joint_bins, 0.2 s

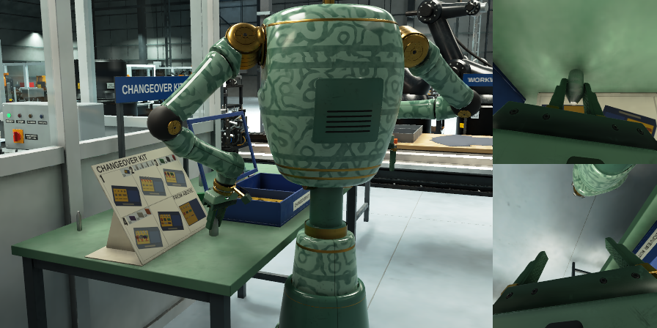R joints 21 57 -49 122 84 -106 86, 303 -277 169, 0 0 -100, 0 100 0, 110. L joints -31 48 -35 119 15 -80 124, 146 324 37, 24 23 -94, -67 74 1, 29. Torso joints 521. Base. Camera -1402 441 504, 97 -14 -17, -14 -99 -1

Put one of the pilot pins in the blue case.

128 128 128 128 128 128 128 255 127 129 129 130 129 127 128 45 128 128 128 128
